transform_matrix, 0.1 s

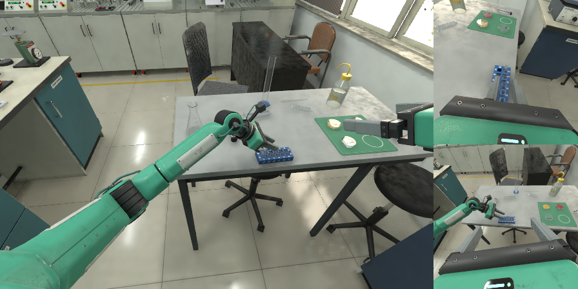R 474 -246 375, 77 32 -54, 43 -90 8, 110. L 687 -124 85, 22 -78 -58, -96 -28 0, 27. Base. Camera 136 9 597, 71 9 -70, 13 -99 0
right matrix: 0.463 0.430 0.775 0.474 0.293 -0.899 0.324 -0.246 0.836 0.077 -0.543 0.375; gripper: 0.110
left matrix: 0.162 -0.961 0.225 0.687 -0.560 -0.277 -0.781 -0.124 0.812 0.000 -0.583 0.085; gripper: 0.027
base: 0.000 0.000 0.000

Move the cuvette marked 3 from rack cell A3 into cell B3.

right matrix: 0.463 0.430 0.775 0.474 0.294 -0.899 0.323 -0.245 0.836 0.079 -0.543 0.375
left matrix: 0.162 -0.961 0.224 0.688 -0.561 -0.277 -0.781 -0.128 0.812 0.001 -0.584 0.081
